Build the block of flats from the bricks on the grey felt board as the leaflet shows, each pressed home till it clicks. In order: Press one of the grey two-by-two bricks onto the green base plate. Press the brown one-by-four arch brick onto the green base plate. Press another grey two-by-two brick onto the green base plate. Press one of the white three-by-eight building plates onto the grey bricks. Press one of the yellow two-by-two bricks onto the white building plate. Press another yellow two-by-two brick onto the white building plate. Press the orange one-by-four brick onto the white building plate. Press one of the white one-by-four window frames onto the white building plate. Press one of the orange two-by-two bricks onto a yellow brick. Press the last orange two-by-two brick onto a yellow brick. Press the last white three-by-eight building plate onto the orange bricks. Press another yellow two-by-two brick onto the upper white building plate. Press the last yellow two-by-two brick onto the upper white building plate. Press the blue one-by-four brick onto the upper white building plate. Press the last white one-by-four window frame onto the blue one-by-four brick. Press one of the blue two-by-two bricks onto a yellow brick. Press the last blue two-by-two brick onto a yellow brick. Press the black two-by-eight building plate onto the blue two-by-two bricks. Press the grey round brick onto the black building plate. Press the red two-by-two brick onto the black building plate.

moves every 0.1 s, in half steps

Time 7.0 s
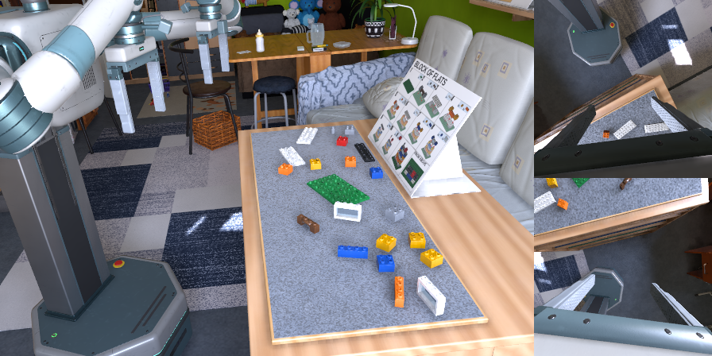C528 R424589492500600500471500404128e387557428 L454594598500600501529500596128e455563677

R497500503 L497502503
B502499502
B509496507
B518492514
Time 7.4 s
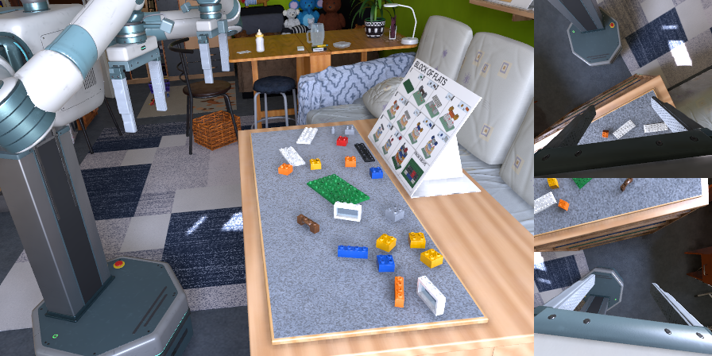C528 R426588492500600500472500404128e389557428 L454594599500600500527500596128e455563677

B527488522
B535485528
B542482534
B547480538
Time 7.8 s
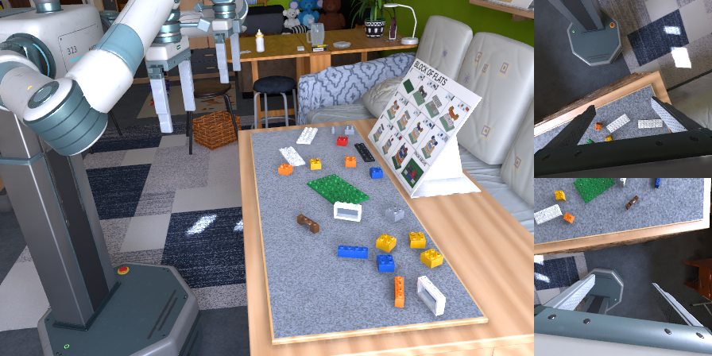C528 R444589490500600500479500402128e412558423 L464594598500600501520499598128e459563677

B551478541
B553478543
B555477545
B555477544
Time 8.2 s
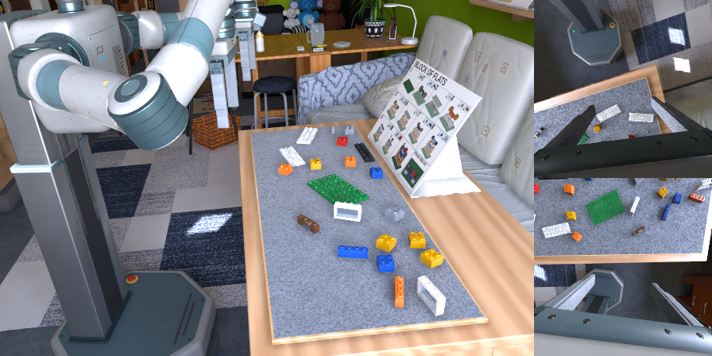C528 R476589492500600500493500400128e448559419 L481594602500600500506500600128e466563676

B552477542
B548479538
B542482534
B535485529
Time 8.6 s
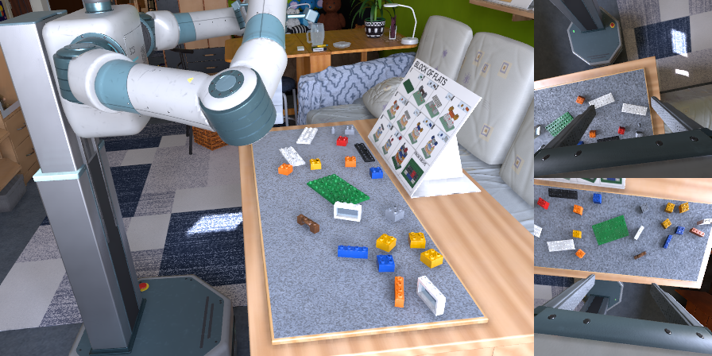C528 R501589495500600500504500400128e483559421 L494595605500600500495500600128e471563678

B527488523
B519492516
B510496508
hold
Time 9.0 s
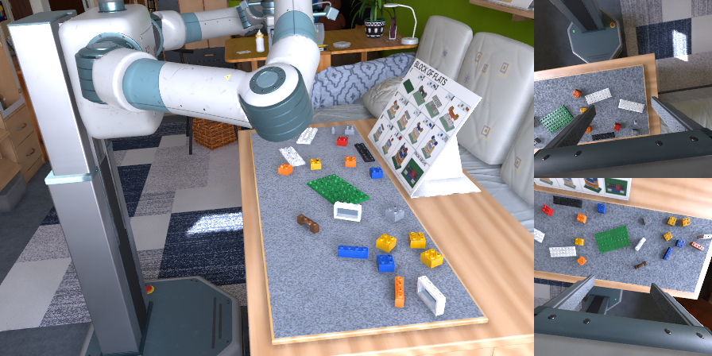C528 R510589497500600500508500400128e498559423 L499595607499600500491500600128e473563679

hold
hold
hold
hold
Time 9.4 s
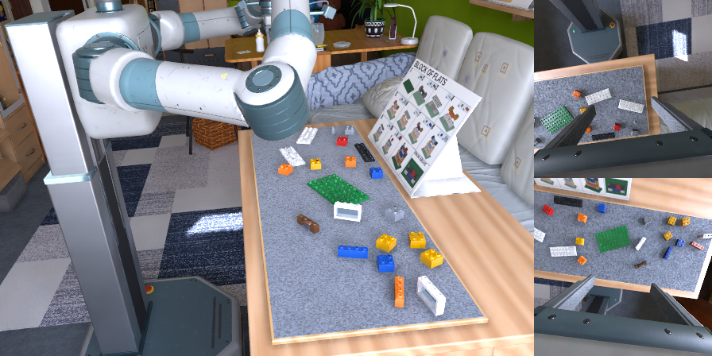C528 R509589498500600500508500400128e498559423 L498594607500600500492500600128e473563679

hold
hold
hold
R513512497500506500460e495498493 L515510504500492500460e496498505
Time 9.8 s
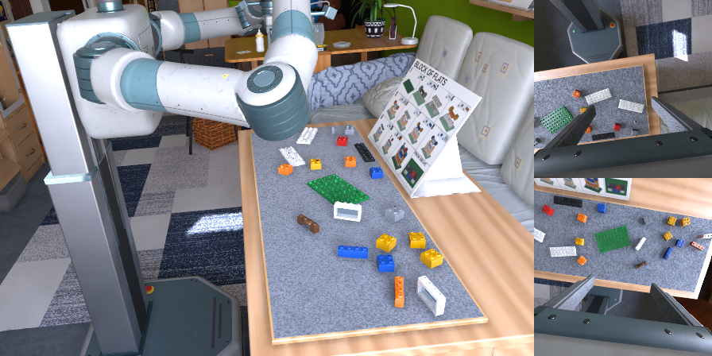C528 R510589498500600500508500400125e498559423 L499595607500600500491500600128e473563679

R533528491500512500460e490492484 L536526506500480500460e491488511
R564554485500524500460e483484473 L567548514500462500460e489476514
R586570480500536500464e480472473 L587560517500448500464e491464511
R603584476501546498500e486472483 L599568522501436498500e499466504
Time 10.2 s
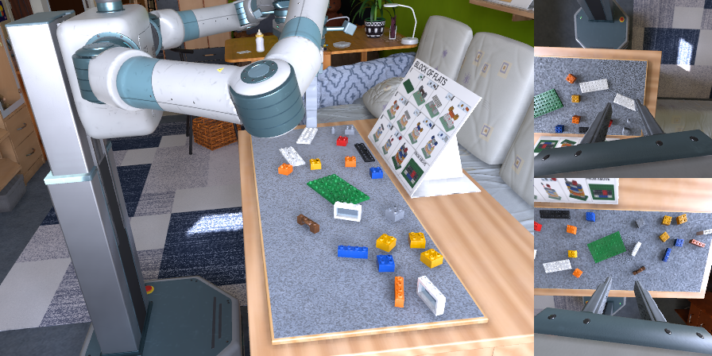C528 R521599495499600500493499400052e495556419 L510603609498600500469499595052e472560681

R611590472500552497500e495496493 L600568523500432497500e507484495
R614594472500556497500e508522506 L596566522500430497500e516504487
R615596473500558497500 L593566522500430497500
R615596473500560497500 L592564521500430497500
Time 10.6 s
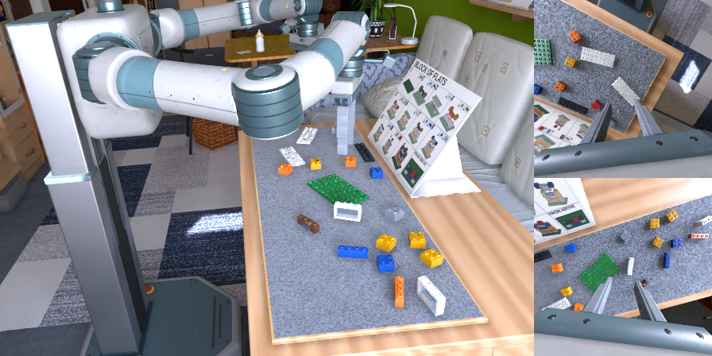C528 R541615491498600500461499408052e496557420 L527615613498600500433499574052e474558679

R615596473501560496500 L590564520501430496500
R615596473501558496500 L591562518501430496500
R611594475501554496500 L591564518501430496500
R599590478500546497500 L596568519500430497500
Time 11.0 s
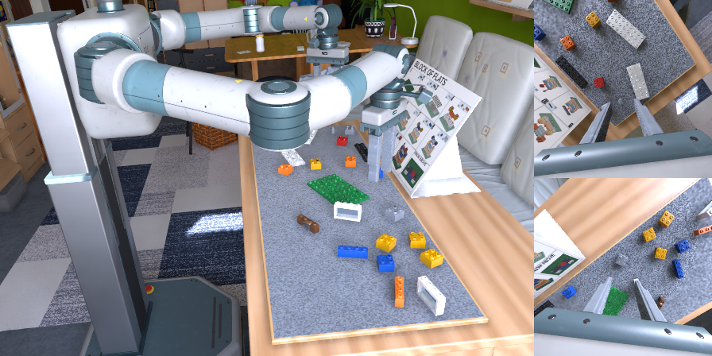C528 R560632486499600501432500426052e499565426 L543626617499600500409499541052e479564674

R581584481498536496500 L599570522500430497500
R551570488498524496500 L594574521500436497500
R527554496 L584572518500446497500
R508530499 L556566510501462496500
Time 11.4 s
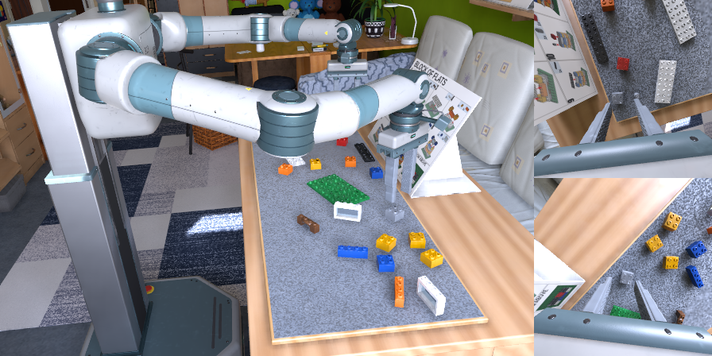C528 R569644484499600500423499436052e502571432 L559639620499600499400499506052e485570665

L532552505
L510534500501492498500
R497498500 L502514501501498498500
hold
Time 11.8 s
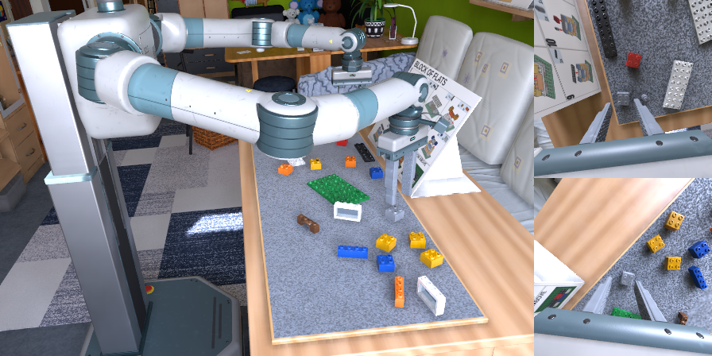C528 R570645484500600500423500436052e502572432 L562645621500600500400500500052e487573662

hold
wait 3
R497496500 L496496499
hold
hold
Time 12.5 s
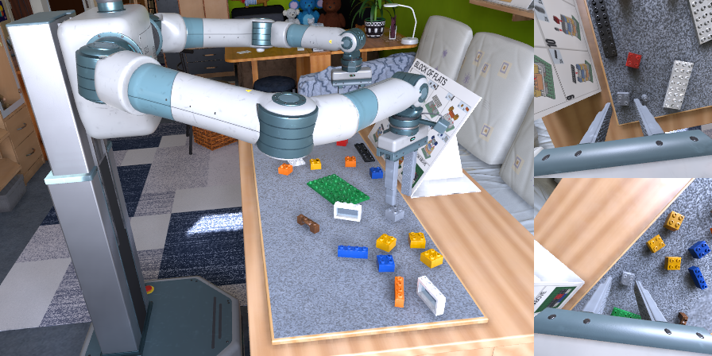C528 R570645484500600500423500436052e502572432 L562645621500600500400500500052e487573662

R497496500
hold
L497498500
hold
R493502496500506500500
R485512487500516500500
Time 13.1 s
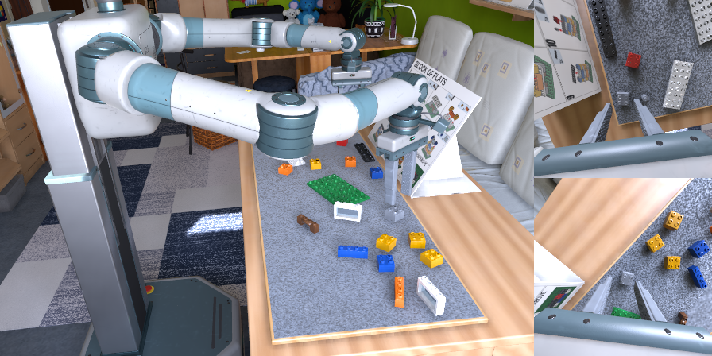C528 R569645484500600500422500437052e502572431 L561645621500600500400500500052e486573662

R483526483500520500500
R486540486
R492546494
R496540499
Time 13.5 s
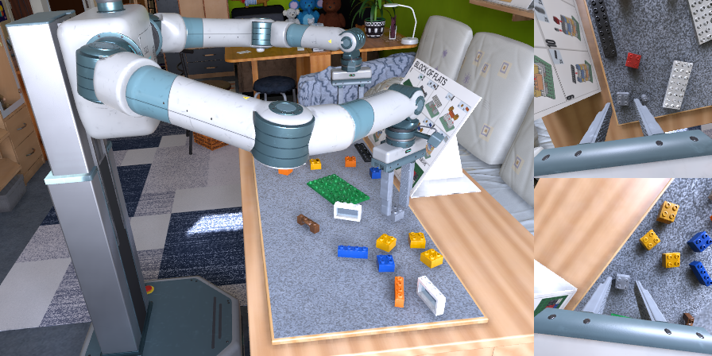C528 R567652482500600500417500444052e500576429 L561644621500600500400500500052e486573662

R497526500
R497512500
hold
hold
R497498500500500500460
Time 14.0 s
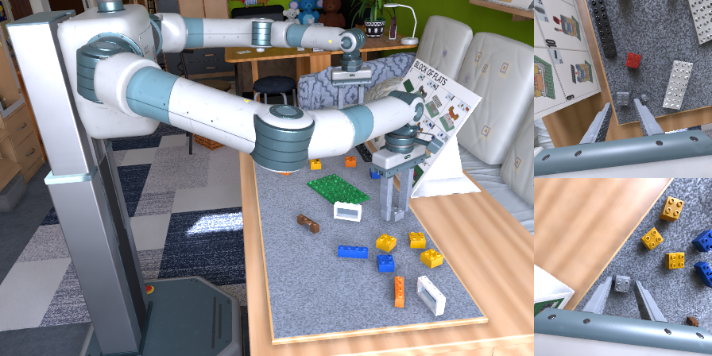C528 R567654482500600500417500444052e500577430 L561645621500600500400500500052e486573662

R499498502500500500460
R499498502500500500460
hold
hold
hold
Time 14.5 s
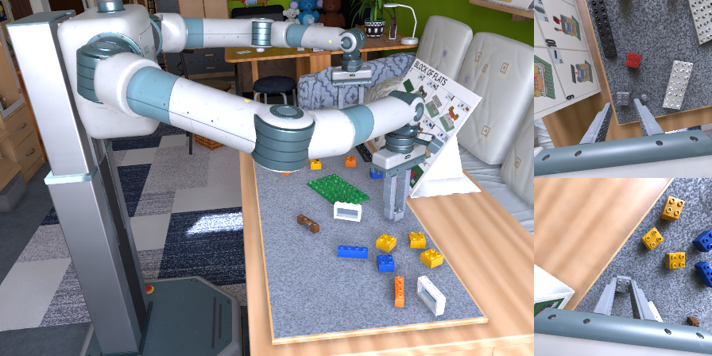C528 R567654482500600500417500444030e500577430 L561645621500600500400500500052e486573662

R497476500
R492454504
R469434529500504500500
R437434557500508500500
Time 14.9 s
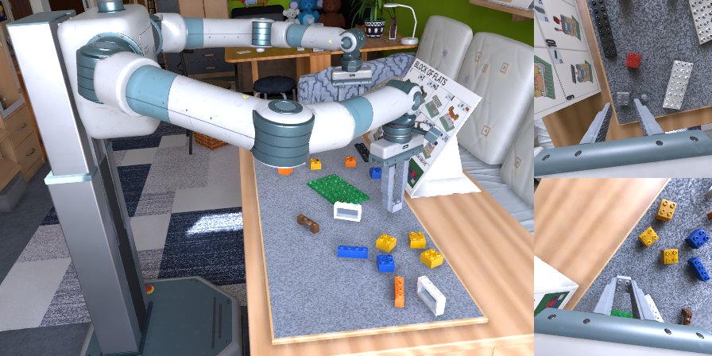C528 R565647484500600500417500445030e500575429 L562645621500600500400500500052e486573662

R410452587500512500500
R394476600500514503500
R396502598500514503500e511510522
R409520585500512503500e512514526
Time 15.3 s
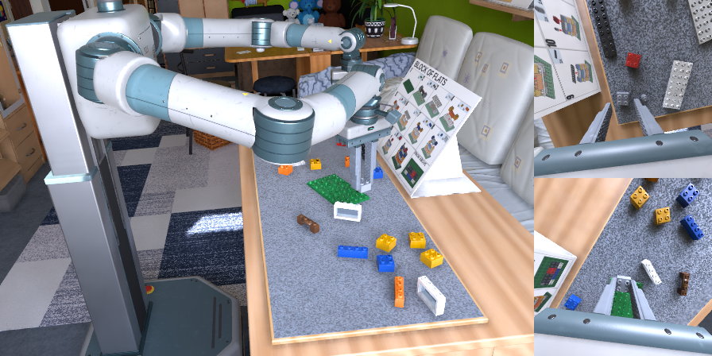C528 R548643500501600499413500451030e501574429 L561644621500600500400500500052e486573662

R437534557e508524522
R465538530e504526517
R485530511
hold
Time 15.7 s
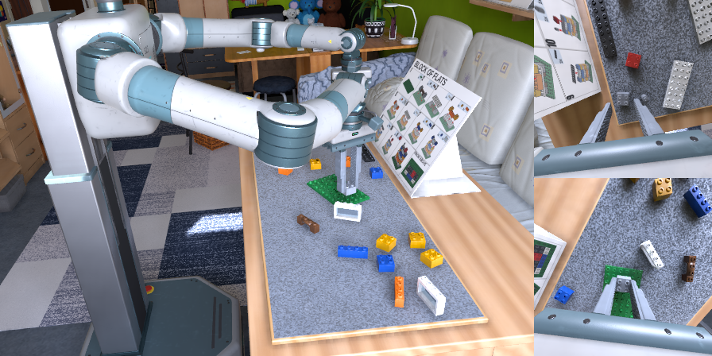C528 R542649506500600500412500453030e501577432 L561645621500600500400500500052e487573662

hold
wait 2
R500504500
R500508500
R499512502
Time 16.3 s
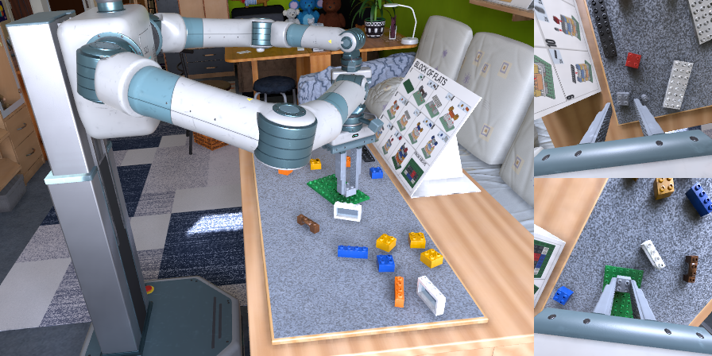C528 R543650506500600500412500453030e501578432 L561644621500600500400500500052e486573662

R497510500
R497506500
R498504499
hold
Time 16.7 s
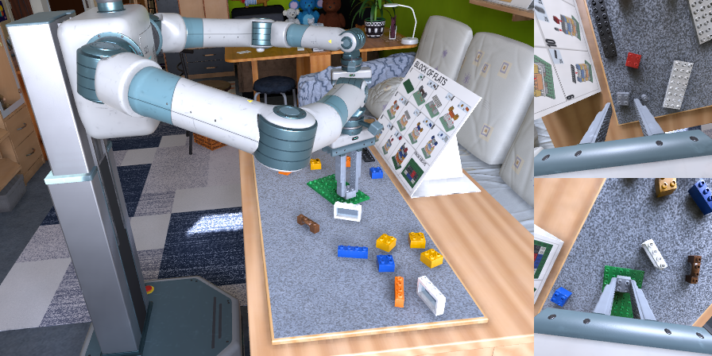C528 R543652506500600500412500453030e501579432 L561645621500600500400500500052e486573662

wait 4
R497500500
R498500499
hold
hold
R498508499
R497514500
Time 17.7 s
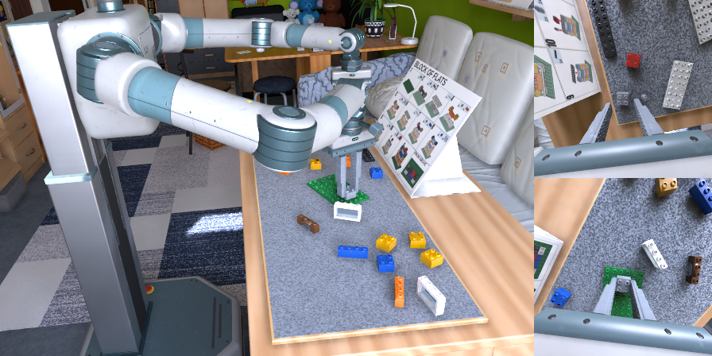C528 R543652506500600500412500453030e501579432 L561644621500600500400500500052e487573662

R497516500
R497520500
hold
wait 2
R497508500
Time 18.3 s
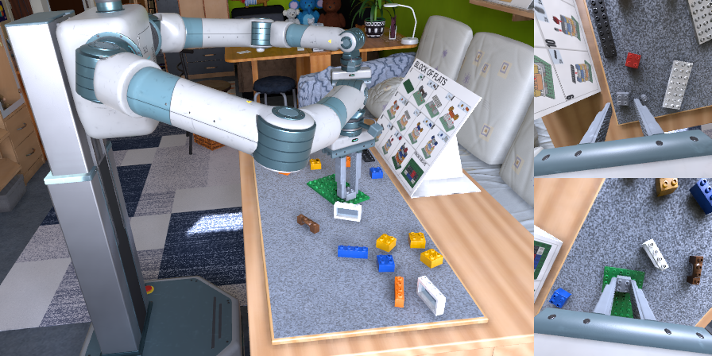C528 R543653506500600500412500453030e501579432 L561644621500600500400500500052e487573662

R496500499
hold
R496498499502500501513
hold
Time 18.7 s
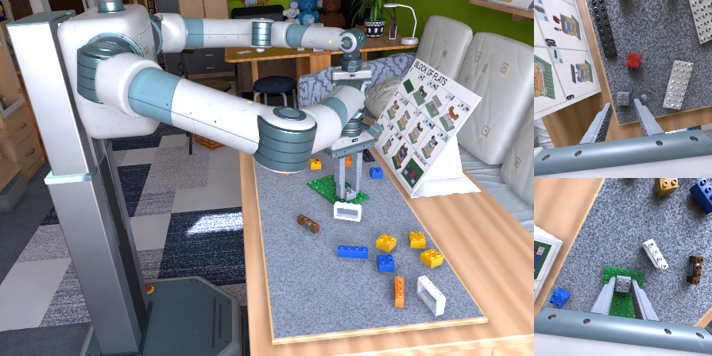C528 R543653506500600500412500453043e501579432 L562645621500600500400500500052e487573662

R497498500
hold
R499496502
R497480500
R494462495
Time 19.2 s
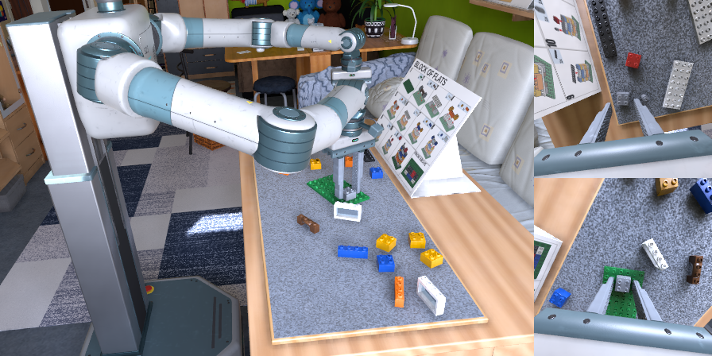C528 R542652506500600500412500453043e501579432 L561644621500600500400500500052e486573662

R475444474498496499500
R451442446498494499500
R427454422500488500500
R413474405500486500500
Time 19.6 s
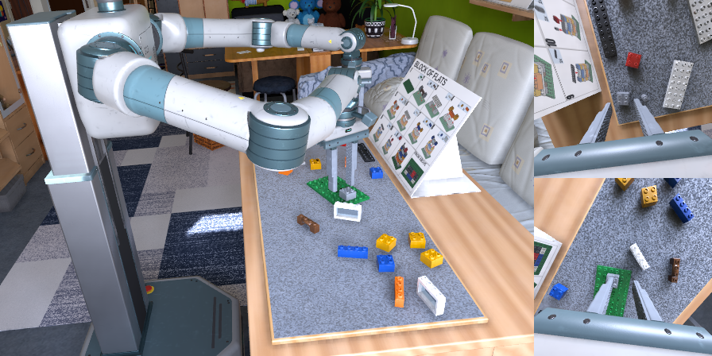C528 R536643499501600500413500451043e497574423 L561645621500600500400500500052e486573662

R405488398502482501500
R404496400500482503493
R413504410500484503500
R427514425499488502500
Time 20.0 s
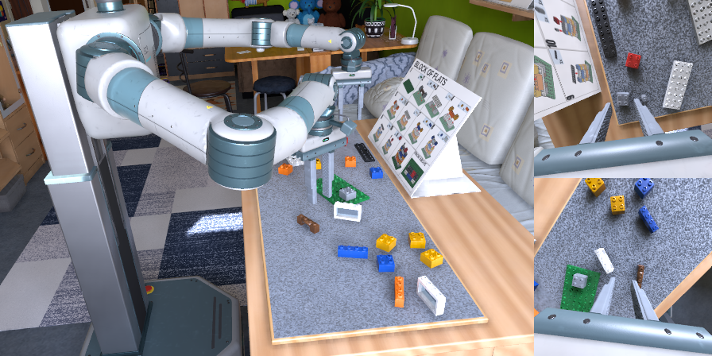C528 R520642482501600501419501442036e482572406 L561644621500600500400500500052e487573662

R451526449
R473532473
R489524491
R496512499
